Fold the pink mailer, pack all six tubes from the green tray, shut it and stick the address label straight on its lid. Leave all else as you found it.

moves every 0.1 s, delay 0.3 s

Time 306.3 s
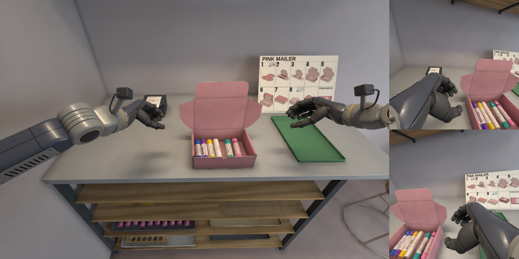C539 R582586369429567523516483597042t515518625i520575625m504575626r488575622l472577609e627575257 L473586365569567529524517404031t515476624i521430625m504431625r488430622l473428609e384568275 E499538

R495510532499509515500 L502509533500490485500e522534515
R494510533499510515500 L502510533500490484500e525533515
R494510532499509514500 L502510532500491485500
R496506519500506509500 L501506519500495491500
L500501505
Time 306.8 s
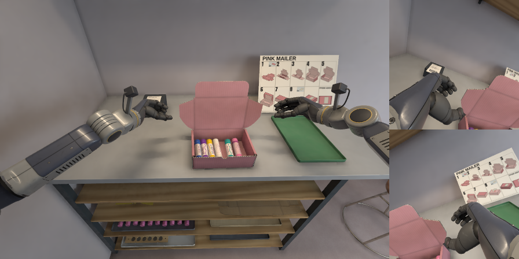C539 R578591389418546534535494593042t515518625i520575625m504575626r488575622l472577609e621583270 L475591384579546541543506410041t515481624i521425625m504425625r488424622l473422609e393586283 E499538

R500498497 L499498498501499500500
L500498497
hold
hold
hold
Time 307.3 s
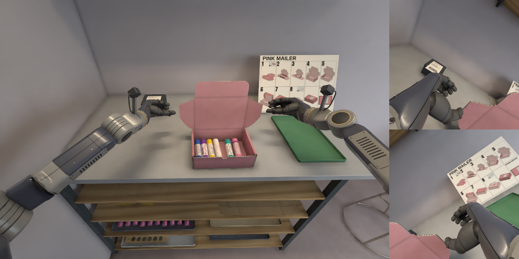C540 R577594398415534541544500590042t515518625i520575625m504575626r488575622l472577609e617586275 L476594394581535548551500414041t515481624i521425625m504425625r488424622l473422609e400594286 E499538

R499498499 L499499499
R499498499 L498499499
hold
hold
hold
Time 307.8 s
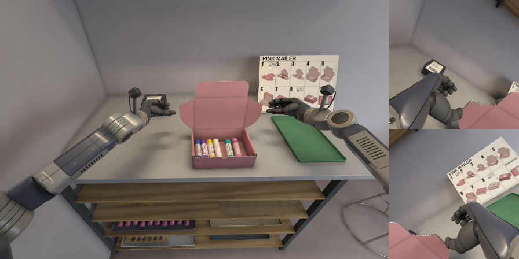C540 R577594398415534541544500590042t515518625i520575625m504575626r488575622l472577609e617586275 L476594394581535548551500414041t515481624i521425625m504425625r488424622l473422609e400594287 E499538

Le504506500
Le510518499
Le516526498
Le519527498
Le521526498
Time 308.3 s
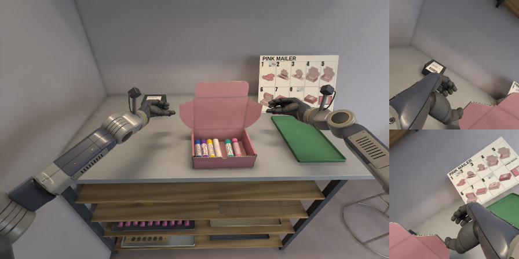C540 R577594398415534541544500590042t515518625i520575625m504575626r488575622l472577609e617586276 L475594394581535548551500414041t515481624i521425625m504425625r488424622l473422609e400595286 E499538

Le523525498
Le524523498
Le525521498
Le524517499
hold
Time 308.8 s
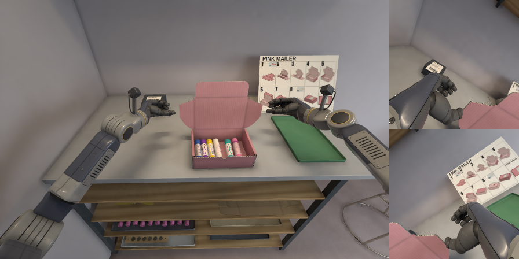C540 R577594398415534541544500590042t515518625i520575625m504575626r488575622l472577609e617586276 L475594394581535548551500414041t515481624i521425625m504425625r488424622l473422609e411609285 E499538

hold
hold
hold
Re496507503
Re492516504
R499499499e489521505
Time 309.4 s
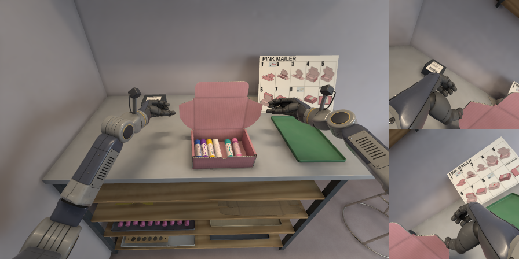C540 R577594398415534541544500590042t515518625i520575625m504575626r488575622l472577609e617586276 L475594394581535548551500414041t515481624i521425625m504425625r488424622l473422609e419616284 E499538

Re488521506
Re486521507
Re485520507
R499499499e485518507
Re490510506
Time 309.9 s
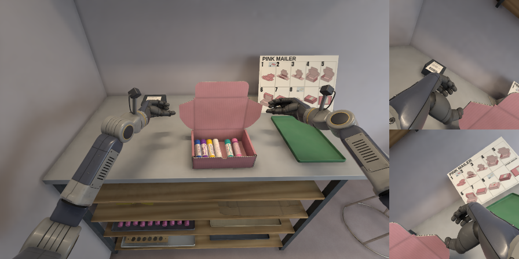C540 R577594398415534541544500590042t515518625i520575625m504575626r488575622l472577609e613594277 L475594394581535548551500414041t515481624i521425625m504425625r488424622l473422609e419616284 E499538

hold
hold
hold
R491500499500495500500 L508500500500505500500
R483500500500489500500 L516501501500511499500
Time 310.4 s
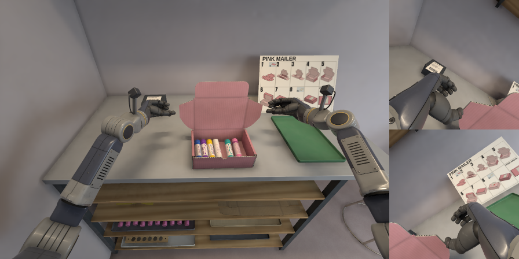C540 R577594398415534541544500590042t515518625i520575625m504575626r488575622l472577609e607602279 L475594394581535548551500414041t515481624i521425625m504425625r488424622l473422609e419616284 E499538

R480500501500487500500 L518501502500513499500
R481500500500488500500 L518501502501512500500
R481500499501488500500 L518499502501512500500
R482500500501489500500 L517499501500511499500
R488499500500493500500 L510499500500507499500
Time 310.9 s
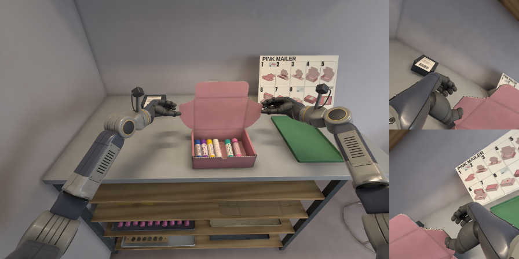C540 R570594398410534527529501596042t515518625i520575625m504575626r488575622l472577609e605601283 L482595394587534535537500407041t515481624i521425625m504425625r488424622l473422609e418613287 E499538

hold
L499499499
hold
hold
hold
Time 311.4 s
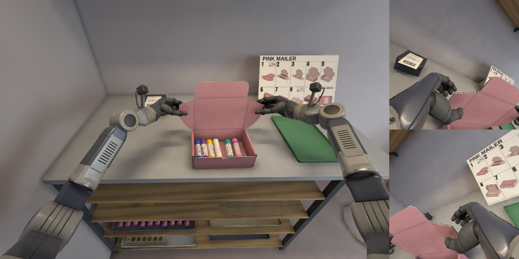C540 R564595398407534515516500599042t515518625i520575625m504575626r488575622l472577609e601599288 L489595395591534523524500403041t515481624i521425625m504425625r488424622l473422609e420609290 E499538

Rt500506500i501495500m500495500r500495500l500495500 Lt500495500i500504500m500505500r500505500l500506500
hold
Rt500506500i500495500m500495500r500495500l500495500 Lt500495500i500504500m500505500r500506500l500506500
Rt500505500i500495500m500494500r500495500l500495500 Lt500496500i500504500m500505500r500506500l500505500
Rt500505500i500495500m500495500r500495500l500495500 Lt500496500i500504500m500505500r500506500l500505500
Rt500505500i500495500m500494500r500495500l501495500 Lt500496500i500504500m500505500r500506500l500505500
Rt500505500i500495500m500494500r500494500l501494500 Lt500496500i500504500m500505500r500506500l500505500
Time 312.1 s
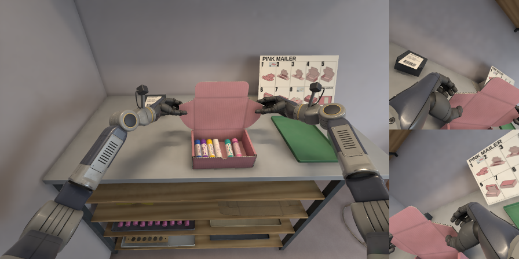C540 R564595398407534516517500599031t515524625i521570625m504571625r488571622l472572609e601599288 L489595395591534523525500403032t515477624i521429625m504430625r488429622l473428609e420609291 E499538

Rt500505500i500495500m500494500r500494500l500495500 Lt500496500i500504500m500505500r500506500l500505500
Rt500505500i500495500m500494500r500494500l500495500 Lt500496500i500504500m500505500r500506500l500505500
Rt500505500i500495500m500494500r500494500l500495500 Lt500496500i500504500m500505500r500506500l500505500
Rt500500499i500495500m500494500r500494500l500494500 Lt500496500i500504500m500505500r500506500l500505500
Ri500495500m500494500r500494500l500495500 Lt500496500i500504500m500505500r500506500l500505500
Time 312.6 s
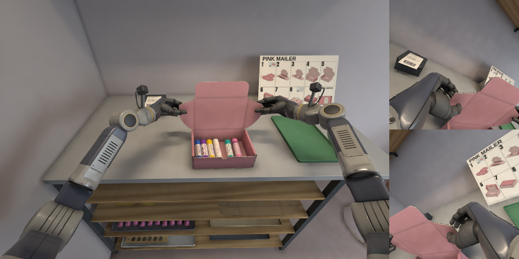C540 R564595398407534516517500599016t515531625i521562625m504562626r488562622l473564609e601599288 L489595395591534523525500403020t515471624i521435625m504437625r488438622l473436609e420609291 E499538

Ri500494500m500494500r500494500l500494500 Lt500495500i500504500m500505500r500505499l500505500
Ri500494500l500495500 Lt500495500i500504500m500505500l500505500
Rt500503500i500498499m500499499 Lt500495500i500504500m500505500l500504500
Rt501512497i499495497m500497498 Lt499500500i500504500
Rt500504501i500499500m500500499 Li500505500m500501499
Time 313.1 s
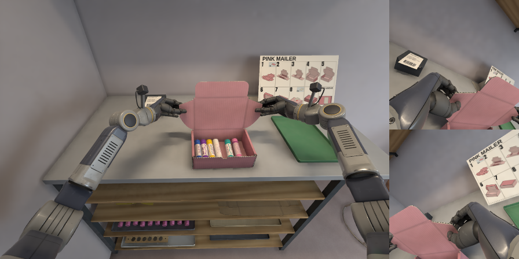C540 R564595398407534516517500599006t515533624i521555626m504553626r488553622l472556609e601599288 L489595395591534523525500403007t515465624i521441625m504445625r488447622l472443609e420609291 E499538

Rt500504499i500498500m500499500r500496500l500496500 Lt500501499i500505500m500500499
Rt501511496i499492497m501496498 Lt501493498i500501499m500502499l500503500
Rt502521491i499487494m501493497 Lt502483494i500505497m500505498
Rt502522491i499487494r501495498 Lt503474490i499509495m501508497r500502499l500503500
Rt502522491i499487494m500493497 Lt503474489i499511495m501508496r500503499
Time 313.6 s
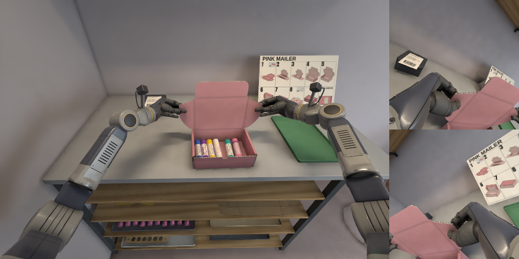C540 R564595398407534516517500599001t515536624i521552626m504551625r488550622l472552610e601599288 L489595395591534523525500403002t515464625i521447626m504448625r488448621l472447609e420609291 E499538

Rt502522491 Lt502476490m501509496r500504498
Ri498487494 Lm500509495
Lt502477490
hold
hold
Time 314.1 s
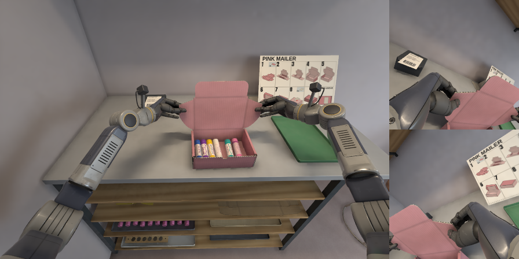C540 R564595398407534516517500599000t516537624i522550625m504549625r488547622l472549609e601599288 L489595395591534523524500403000t515460624i520447625m505448626r487448621l472451609e420609291 E499538

hold
hold
R500498498
L498499498
R500498498t501523490i496486494
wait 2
R500499494500508500500 L500499494500492500500
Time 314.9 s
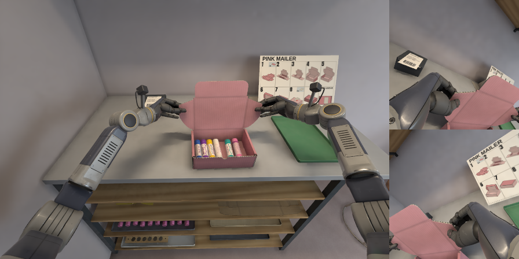C540 R564595398407534515517500599000t517537624i524550625m504548625r488547622l472549609e601599288 L489595395591534523524500403000t515460624i520447625m503449625r487449621l472451609e420609290 E499538

R499499491500516500500 L501499490500484500500
R499499488501519501500e514513473 L502499489500481499500
R498498489501519501500e514507476 L502499490500481499500t501477490m501510494
R496498490500519501500i496486493e510505481 L503499490500481499500
R494498490500518502500 L504499491501481499500
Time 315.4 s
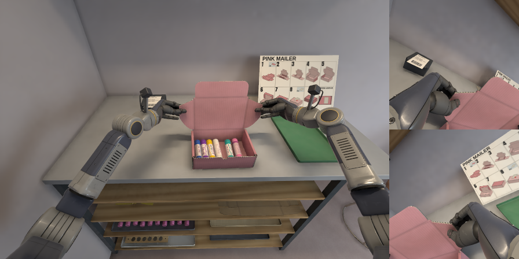C540 R564595396411534530532500595000t516536624i524549625m504548625r488547622l472549609e604603283 L489594393587533537539500408000t515460624i520447625m503448625r487448621l472451609e420613288 E499538

R493498489501518502500 L505499490501481498500
R491499489501518501500i501487495 L507499489500482498500
R489499489501518502500 L510499489501482498500
R486499489501518502500 L513499489501482498500
R484499490501518502500 L516499489501482498500
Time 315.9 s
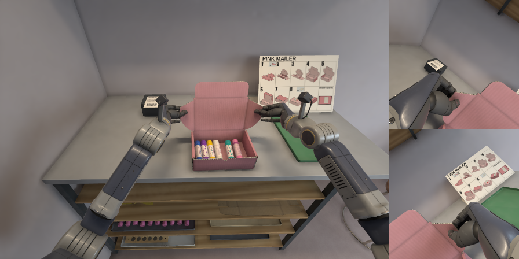C539 R562594392427532560563499578000t515537623i517549625m504549625r488548622l472549609e607608272 L490594389569531566569500427000t514460624i520447625m502448625r487447621l472451609e433622284 E499538

R482499491501518502500 L519499491502482499500
R480500492502518502500 L521499493502483499500
R480500493502517502500i503486494e473508512 L521499493502484499500
R486503489501511502500e484506504 L515502489502489499500
R492506483 L509505483
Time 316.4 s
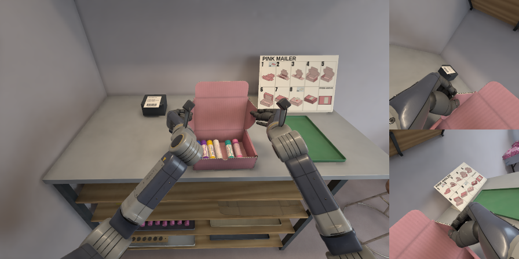C539 R557593387451528582586499552000t515537623i517550625m504549625r488547622l472549609e590623273 L495593385543528586590500456000t514460624i520447625m502449624r487449621l472451609e448623286 E499538

R495509481 L505508480
R496510481 L504510481
R496513483499499500500 L504514483e496508491
R496516485 L504517484i500510496m503511494e495508491
R496518486 L504519485498501500500
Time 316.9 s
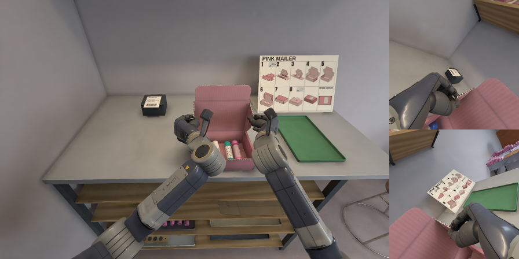C539 R554595380462525589592500539000t515536624i518549625m504549625r488547622l472549609e582629272 L499595378530524592595500469000t514461624i520448624m502448625r487450620l472451609e455623286 E499538

R496520488 L504521486
R496522489 L504522488
R496522491 L504522490
R496517496 L503517495
R496510500t502523491i501485493m501492496r500498499
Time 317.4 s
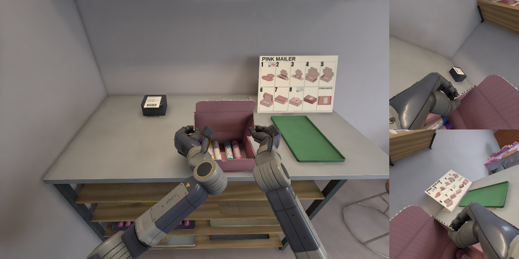C539 R555601372463524590592499539000t515536624i518550625m504550625r488548622l472549609e577635260 L500601370530523593595500469000t515461624i521447625m504448625r487449621l472451609e453628281 E499538

hold
hold
L504504499
Rt501518493i499488495m501493496
Rt500507498i500495498m500497499r500500499 L504504499498500500500
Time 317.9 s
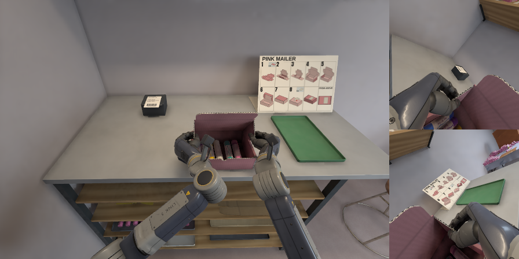C539 R555606370463525589592499539000t515536624i520550625m503550626r487546622l472549609e573638254 L499606368530524593595500470000t515461624i521447625m504447625r488451620l472451609e452630277 E499538

Rt500499500i500501500m500501500r500501500l500501500 L504503498498497500500t501477490m501513493r501500500
Rt500498500i500502500m500502500r500502500l500502500 L504503497498495500500
R497503499t500497500i500503500m500503500r500504501l500504500 L504502497498495501500
R499502489t500496500i500503500m500504500r500505500l499505500e497502491 L504501497499495501500
R501501478t500489500i500518501m500513500r500518500l499517500 L503501497499495500500
R503499472i500516498m500518498r500517501l500515500 L503501497499494500500
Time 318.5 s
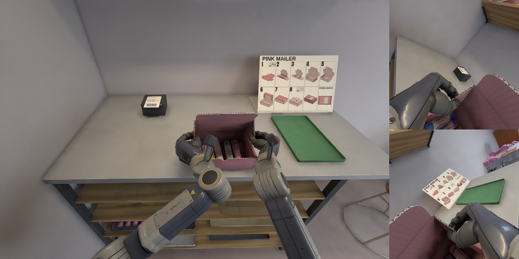C539 R554606370462525589592500539002t515535624i521552626m503552626r487547621l472550609e573638253 L500606368524524594597499475000t516461624i521447625m508447626r488451620l472451609e455629278 E499538

R505497473499499499500t500495500i500515498m501515498r500512500 L502500497499494500500
R511493479496496497500i500504499m501506499r500507500l501507500
R518488485492492495500i500499501m501499501
R521485490490488493500 L500501499i499508496m497514492
R522485493489487492500e554484520
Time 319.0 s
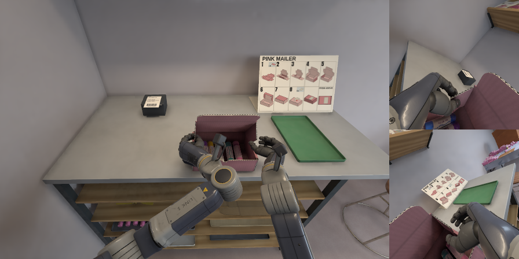C539 R556606359461526588592500540031t515524624i521570625m503570625r487565622l472567609e564641242 L500606367513525596599500487000t516461624i521448624m509448625r488450620l472451609e460626281 E499538

R522485494489487492500
R521485494488487493500 Lm503512494
R520484495488486493500
R519484495489487493500
R512489496494492495500
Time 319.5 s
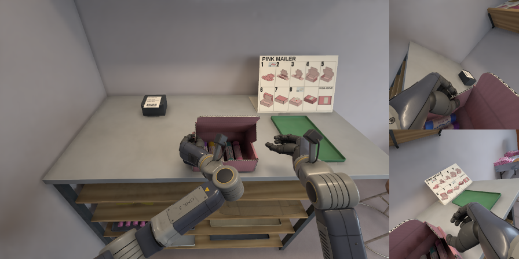C539 R567599353450547573581497558029t515525624i521569626m504569626r487569622l472571610e583635249 L501606366513525596599500487000t515461624i520448624m501448625r488451620l472451609e460626281 E499538

R503496498498497498500 Lt502478491i500508497m504513493
hold
hold
hold
hold
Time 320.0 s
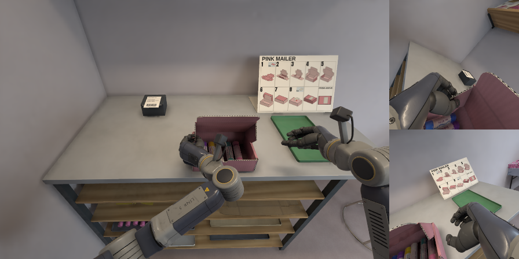C539 R575594351444562555570500572029t515525624i521569626m504569626r487569622l472571610e601623255 L500606366513525596599500487000t515461624i520448624m501448625r488451620l472451609e460626281 E499538

R498500500
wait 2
Lt501477491m504514492r500501500
hold
R499498499500499500500t500496501i500503500m500504500r500504500l500504500
R499490502497495496500t500488501i500512500m500512500r500512500l500512500
R498480505494490492500t500480500i500520500m500518500r500514501l500517500
R497475506492488490500t500479500i500521500m500520500r500519500l501517498e530456526
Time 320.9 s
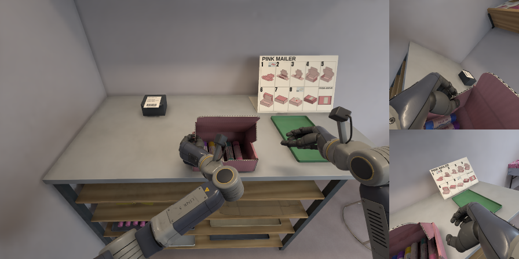C539 R574594351444562555570500572029t515525624i521569626m504569626r487569622l472571610e601623255 L500606366512525596599500487000t515461624i520448624m502448625r488451620l472451609e460626281 E499538

R497474506492488490500r500515499
R497473506492488490500l500507498
R496473506492487490500
R496474506492487490500r500501500 Li500507497m504515491r500502499
R497475506492488491500
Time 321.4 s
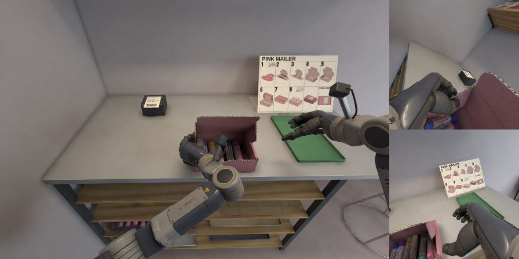C539 R574585353445575538556500583074t515503625i521592626m504591626r487590622l473591608e612606265 L500606366512525596599500487000t515461624i520448624m502448625r488451620l472451609e460626281 E499538

R496475506493488491500
R492476507493487490500e498459520
R481481509493488489500
R469487511494489489500
R458495514495490490500
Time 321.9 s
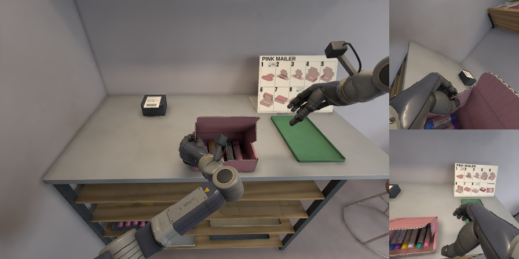C539 R573572356454588513535505593078t515500625i521593626m504593626r487594621l472595607e616583279 L500606366512525596599500487000t515461624i521448624m502449625r488451620l472451609e460626281 E499538

R451501515496492490500
R449504514497493490500
R449504514497492491500e467480526
R449504514497492491500 Lt500477490i500506498
R449504514498493491500
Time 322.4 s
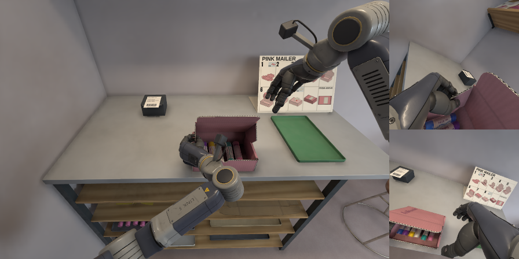C539 R555567362472596494517511598078t515500625i521593626m504593626r487594621l472595607e605565295 L500606366513525596599500487000t515461624i521448624m502449625r488451620l472451609e460626281 E499538

R448504514498493491500
R450506513497493491500
R459512510498494493500e461493514
R471519507499495495500e476501508
R486523503e490509505
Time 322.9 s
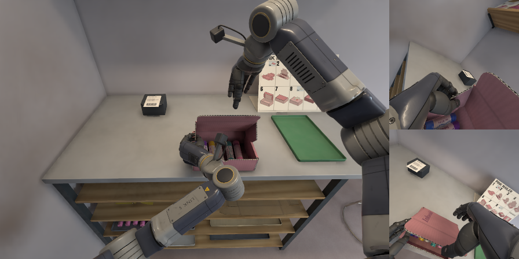C539 R528569370491598485504515599078t515500625i521593626m504593626r487594621l472595607e583555308 L501605366513525596599500487000t515461624i521448625m502449625r488451620l472451609e460626281 E499538

R496524500e501515502
R500516499e505509500 Lm503516490
Re502504500
hold
hold
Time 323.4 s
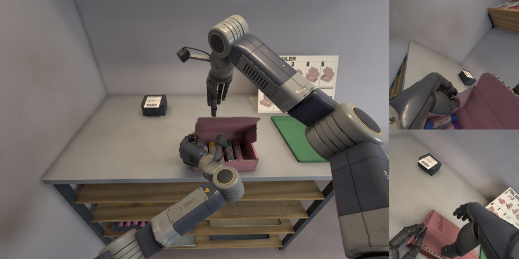C539 R515580373500598482499518598078t515500625i521593626m504593626r487594621l472595607e572557313 L501606366513525596599500487000t515461624i521448625m502449625r488451620l472451609e460626281 E499538

hold
R500503494
R500507490t501499499
R500509489 Lt500478490m501515490r501503498
R500510489
